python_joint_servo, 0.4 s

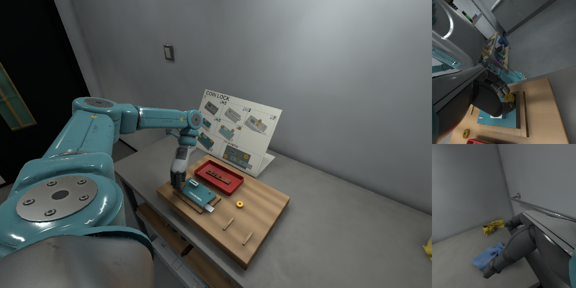R joints -3 26 29 140 61 -70 52, 425 -269 226, 36 77 -53, 92 -38 6, 96, tips 15 -12 123, 21 106 124, 4 106 125. L joints 86 84 -99 79 -65 100 37, 300 530 89, 0 0 -100, 71 70 0, 22, tips 16 -29 124, 23 -66 125, 6 -66 125. Torso joints 295. Base. Head 55 34. Camera 125 72 569, 48 68 -55, 82 -58 0
right.servo_j([-0.054, 0.457, 0.505, 2.445, 1.065, -1.217, 0.901])
right.gripper.move(0.096)
right.move_thumb(0.015, -0.012, 0.123)
right.move_index(0.021, 0.106, 0.124)
right.move_middle(0.004, 0.106, 0.125)
left.servo_j([1.509, 1.465, -1.726, 1.372, -1.127, 1.739, 0.643])
left.gripper.move(0.022)
left.move_thumb(0.016, -0.029, 0.124)
left.move_index(0.023, -0.066, 0.125)
left.move_middle(0.006, -0.066, 0.125)
torso.move(0.295)
base.move(0.000, 0.000, 0.000)
head.move(0.953, 0.588)

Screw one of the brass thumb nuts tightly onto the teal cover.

right.servo_j([-0.053, 0.454, 0.505, 2.445, 1.065, -1.218, 0.898])
left.servo_j([1.534, 1.694, -1.805, 1.453, -0.831, 1.327, 1.228])
left.move_middle(0.006, -0.067, 0.125)
head.move(0.952, 0.588)
